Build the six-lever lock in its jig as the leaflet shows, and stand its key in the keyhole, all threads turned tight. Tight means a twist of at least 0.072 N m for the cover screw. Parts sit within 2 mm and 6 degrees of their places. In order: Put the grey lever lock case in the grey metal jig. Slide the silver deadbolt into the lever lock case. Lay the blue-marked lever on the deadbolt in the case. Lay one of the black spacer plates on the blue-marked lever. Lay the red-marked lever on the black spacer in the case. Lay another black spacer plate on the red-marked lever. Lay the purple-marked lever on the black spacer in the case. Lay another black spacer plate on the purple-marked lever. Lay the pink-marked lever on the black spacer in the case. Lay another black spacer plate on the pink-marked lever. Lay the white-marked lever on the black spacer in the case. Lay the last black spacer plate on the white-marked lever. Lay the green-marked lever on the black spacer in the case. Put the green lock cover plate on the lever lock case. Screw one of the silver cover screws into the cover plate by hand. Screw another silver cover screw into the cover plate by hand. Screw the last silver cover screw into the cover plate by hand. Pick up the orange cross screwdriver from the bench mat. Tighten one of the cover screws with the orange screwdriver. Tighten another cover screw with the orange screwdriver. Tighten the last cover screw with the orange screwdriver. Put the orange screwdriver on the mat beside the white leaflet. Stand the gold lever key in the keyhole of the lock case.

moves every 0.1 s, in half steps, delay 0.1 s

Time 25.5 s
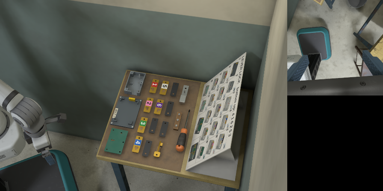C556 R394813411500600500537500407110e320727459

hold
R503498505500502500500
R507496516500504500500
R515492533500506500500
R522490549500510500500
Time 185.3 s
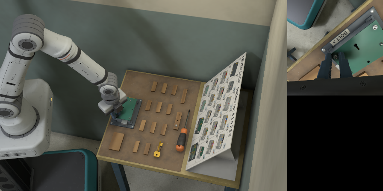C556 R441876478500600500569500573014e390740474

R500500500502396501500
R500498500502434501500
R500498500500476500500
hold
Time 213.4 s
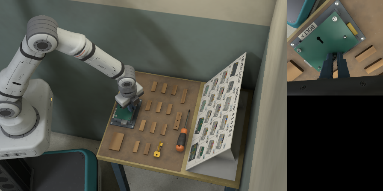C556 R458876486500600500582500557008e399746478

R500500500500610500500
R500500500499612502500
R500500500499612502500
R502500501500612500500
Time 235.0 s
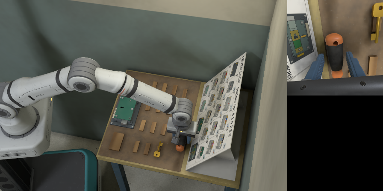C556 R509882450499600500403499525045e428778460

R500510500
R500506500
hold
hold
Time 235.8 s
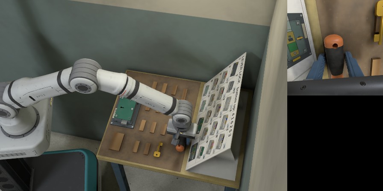C556 R509884450499600500403500526036e429780460

hold
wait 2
R500496500
R498492499
R498482493
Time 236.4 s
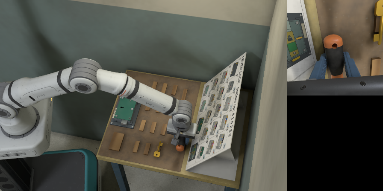C556 R509884450499600500404499526033e429780460

R494476482
R487482462501498498500
R482494449
R486508460
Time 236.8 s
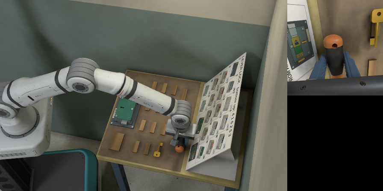C556 R507881446500600500403500525033e427777458

R494516482
R497516495
R500510497
R500506500
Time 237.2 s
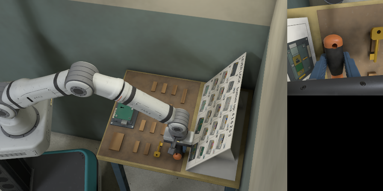C556 R505883440500600500403500525033e427777455

R499504502500500500511
hold
hold
R500500500
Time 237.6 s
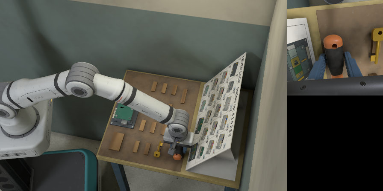C556 R505884440500600500403500525042e427778455

hold
hold
R500488500
R500474500
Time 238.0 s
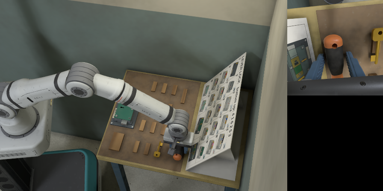C556 R505884440500600500403500525044e427778455

R500454500500500500503
R498440499
R500446497512500497500
R498464493526500493500
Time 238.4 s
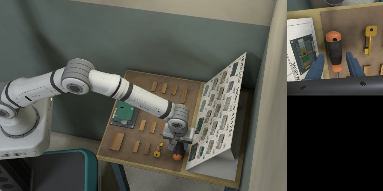C556 R505874440500600501403500525047e425773455

R498484490533500491500
R496496492535500492500
R498500493536500490500
R499500492536500490500
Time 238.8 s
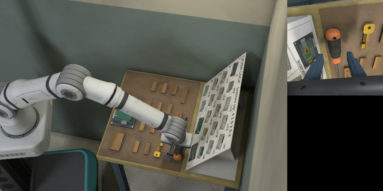C556 R505871439506597525403500525047e422772448

R498498490536500490500
R498496490536500490500
R498496490536500490500
R496498492536500490500
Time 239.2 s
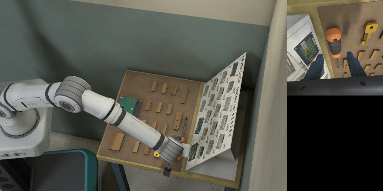C556 R504870436513586550403500525047e421776439

R498496490536500490500
R498496490536500490500
R496496489536500490500
R496494489536500490500
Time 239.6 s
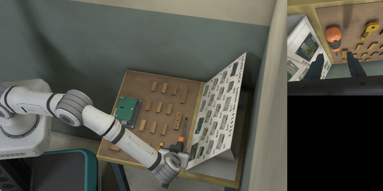C556 R504869434518568571403500525047e422783431

R496494489536502490500
R497494488536502490500
R496494486536500490500
R496492486536500490500
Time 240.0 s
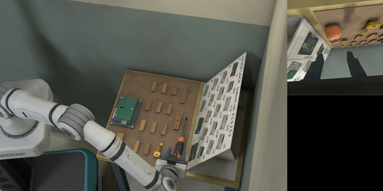C556 R503868432522545586403500525047e422792423

R496492486536500490500
R496494486536500490500
R497498485536500490500
R497504485533500491500
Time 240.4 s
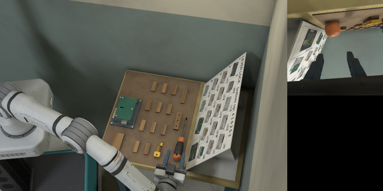C556 R502867429524519595403500525047e423804417

R496522492522500495500
R498540499510500498500
R500536500
R500524500
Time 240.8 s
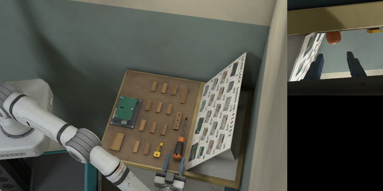C556 R502873427525505597403500525047e424817414

R500510500
R499504502
hold
hold
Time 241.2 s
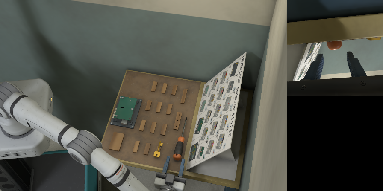C556 R502875427525505597403500525047e424821414

R502504504
R502512510
R505524517
R507528523500498500500
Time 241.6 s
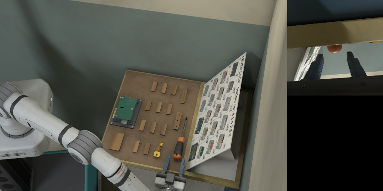C556 R502876428525505597403500525047e424821415

R509524530
R508516532
R506506525
R505502517
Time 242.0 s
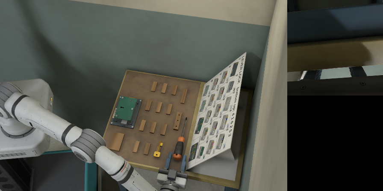C556 R504881435524505597403500524047e426824417

R502500510
R501498506500500500460
R499498502500500500460
R500500500500500500460
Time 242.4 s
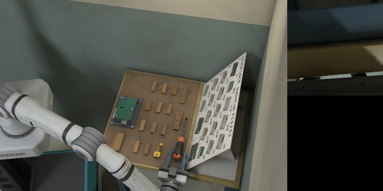C556 R505881437524505597403500524046e427823419

R500500500500500500460
R500500500500500500467
hold
R500498500
R500490500
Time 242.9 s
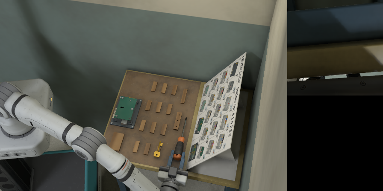C556 R505881437524505597403500524033e427823419

R500480500
R500460500
R497440500498500496500
R489418501486498476500
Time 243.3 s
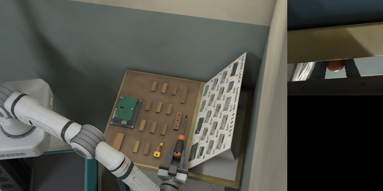C556 R505875437524505597403500524033e427819419

R478406505472494452500
R463410514453486434500
R450424521440480424500
R443432529433472421500
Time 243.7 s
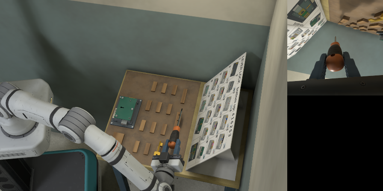C556 R499857439523522595410542512033e422794421

R444436535432464422500
R446438541434454426500
R447440544435448430500
R448444548436440436500
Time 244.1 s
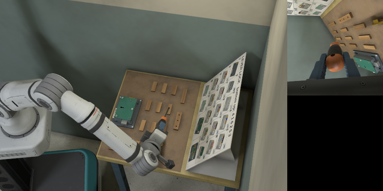C556 R487843446520554582452578460033e409763433

R450446552438434440500
R454452558440428447500
R453456562441422452500
R453460565443418459500
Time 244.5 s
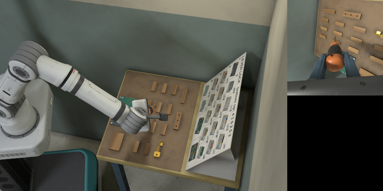C556 R476833458514580558516556419033e393744450

R453464568447414467500
R455472569449410474500
R456478570450406483500
R457486573452404490500
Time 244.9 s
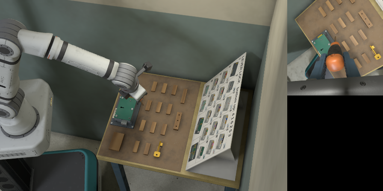C556 R466826473506596527577513437033e378734465

R459498570457406496500
R471514549470420499500
R486526524486440502500
R495524506496466502500
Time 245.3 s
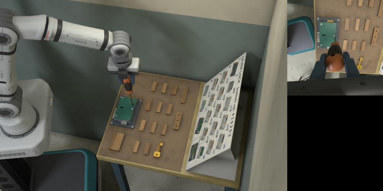C556 R458827486501600501600499495033e373732474

R499516502
hold
hold
R500500500
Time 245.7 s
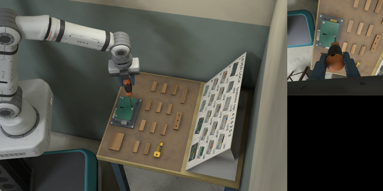C556 R458830486500600500600500505033e374732475

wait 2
R498502499
R498508499500498500500
R500514497
R501518498499498502500
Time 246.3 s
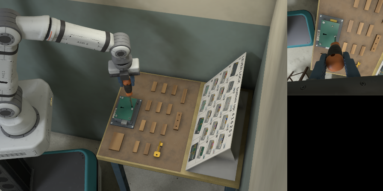C556 R458831486500600501600500505033e374733475

R500514500
R499508502500506500500
R499508502500544500500
R500510500500586500500
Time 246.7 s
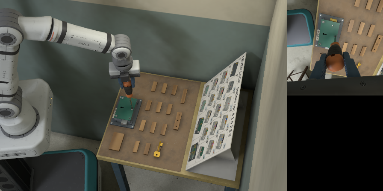C556 R458833486500600500600500504033e376733475

R500508500500606500500
R499506502500610500500
R499506502500610500500
R499506502500608500500
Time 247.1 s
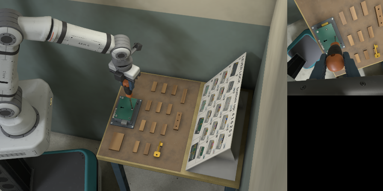C556 R457833486500600500578500438033e376733475

R499506502500608500500
R502506501500610500500
R502506501500610500500
R502506501500610500500
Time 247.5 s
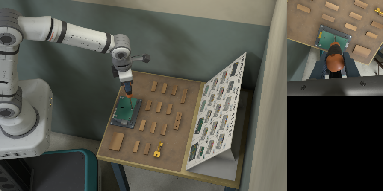C556 R457833486500600500509500400033e375733475

R502506501500610500500
R502506501500610500500
R500506500500610500500
R500506500500608500500
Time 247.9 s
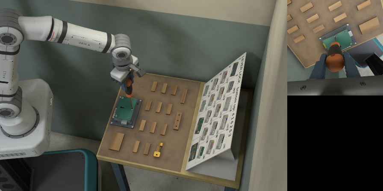C556 R458833486500600500434500425033e376733475

R500506500500608500500
R502506501500610500500
R501506498500610500500
R501506498500610500500
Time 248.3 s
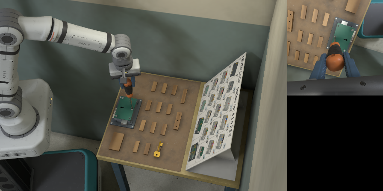C556 R458833486500600500400500496033e376733476

R501506498500610500500
R500506500500604500500
R500506500500578500500
R500506500500550500500
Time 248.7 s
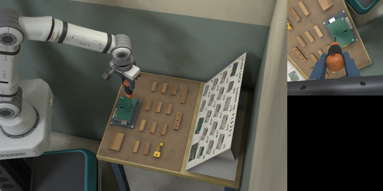C556 R458833486500600500427500569033e376733475

R500506500500530500500
R500506500500520500500
R500506500500514500500
R500506500500512500500
